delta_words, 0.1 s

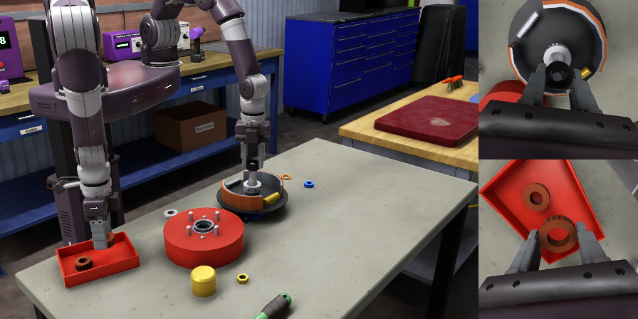R -333 600 923, -2 100 1, -11 -1 99, 54. L 36 524 1190, 0 100 0, 99 0 -14, 37. Base. Camera 668, 0 40 92, 100 1 0

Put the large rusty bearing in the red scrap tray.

R right 6 down 28 away 3 tipright 1 close 10 L left 1 down 26 tipaway 0 close 10 B500500500
